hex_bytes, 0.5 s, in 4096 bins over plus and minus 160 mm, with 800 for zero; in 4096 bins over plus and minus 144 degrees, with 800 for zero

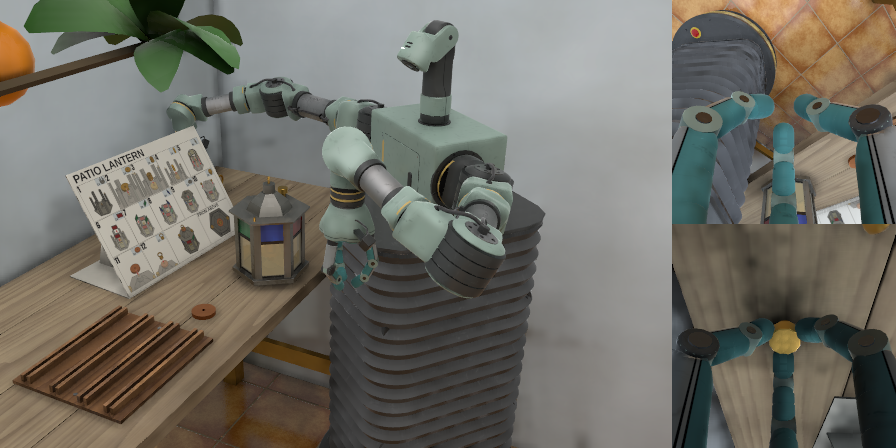R -417 829 1977, 0 100 0, 57 0 -82, 19, tips 0 -17 146, 16 9 146, -15 8 145. L 25 645 1135, 0 100 0, -63 0 -77, 19, tips 0 18 146, 15 -9 146, -14 -9 147. Base. Camera 854, 1 43 90, 100 -1 0

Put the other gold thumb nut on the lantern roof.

80080462F800800800F8D800800800800800800800800800800800800800800800DD4800800800800800800800800800800800800
